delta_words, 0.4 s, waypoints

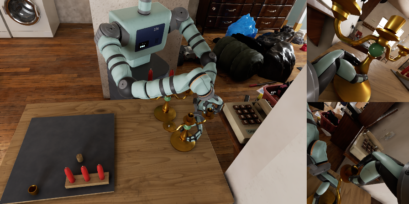R 291 604 561, 2 100 -1, 100 -2 -1, 18, tips 13 17 105, 12 58 106, 5 38 58. L 204 739 532, -84 26 -47, -48 -1 87, 32, tips 13 -15 105, 18 -59 105, 4 -60 105. Base. Camera 790, 5 71 71, 100 -7 0

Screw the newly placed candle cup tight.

R right 0 tipaway 0 close 7t484506500i516495500m500500499 L right 0 tipaway 0 close 15t501479495i499512497m500507498 B500500500
